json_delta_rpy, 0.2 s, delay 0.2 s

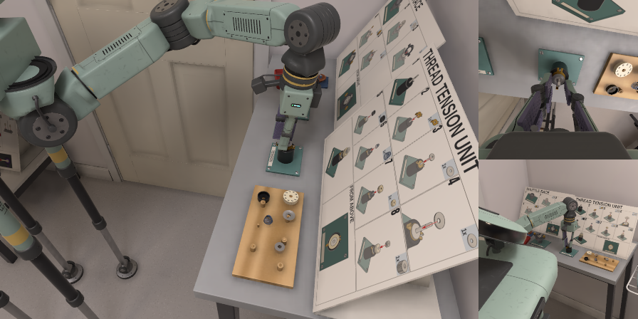R 750 -58 67, -11 5 -99, -13 -99 -4, 22. Camera 642 -589 529, 1 71 -70, 100 -4 -2

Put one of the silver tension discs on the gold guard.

{"arm": {"position": {"x": 0.1, "y": 0.5, "z": -0.7}, "grip": 0.13}}
